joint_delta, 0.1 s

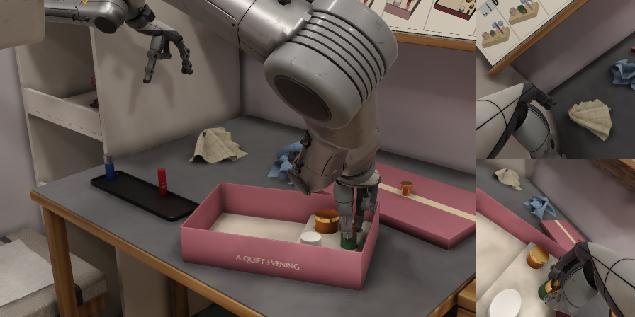R joints 13 68 -61 102 13 -23 55, 500 -394 62, 0 0 -100, 94 35 0, 23, tips 15 29 134, 26 69 136, 7 68 135, -11 46 61. L joints 37 51 -58 112 23 -70 69, 637 225 220, 0 0 -100, -100 0 0, 104, tips 9 10 133, 26 -112 135, 6 -113 135, -11 -44 71. Torso joints 924. Base. Camera -357 -931 595, 68 64 -37, 68 -74 -3

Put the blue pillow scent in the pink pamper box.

R500500500500500500500507t500498500i499504499m500504499r500498508 Lt500500500i500500500r500500500 B500500500
